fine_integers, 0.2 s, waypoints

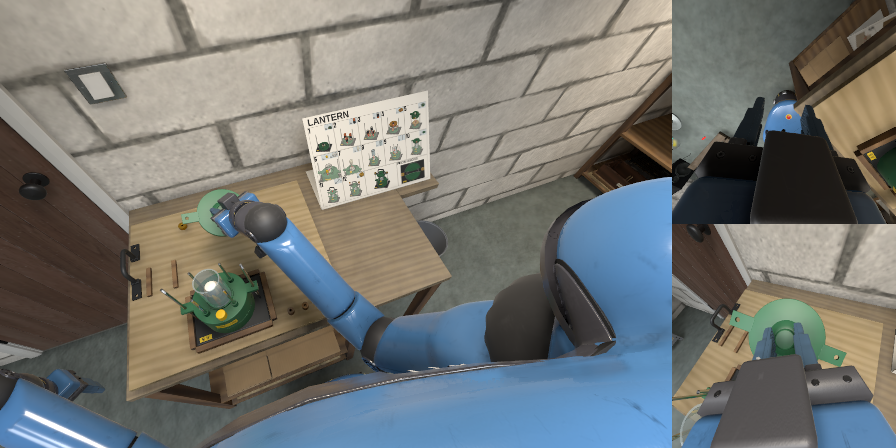R 592 72 248, 75 40 -53, 48 -88 2, 28. L 327 462 82, 6 6 -100, 60 -80 -2, 54. Base. Camera 96 -26 815, 52 -20 -83, -36 -93 0
59185,7197,24843,-24880,-6484,-13797,2830,32694,46191,8249,-29365,-9865,-1176,5371,0,0,0

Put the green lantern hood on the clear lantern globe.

54307,10032,27470,-25831,-6735,-12345,2239,32705,46210,8226,-29370,-9867,-1178,5371,-2,-2,1
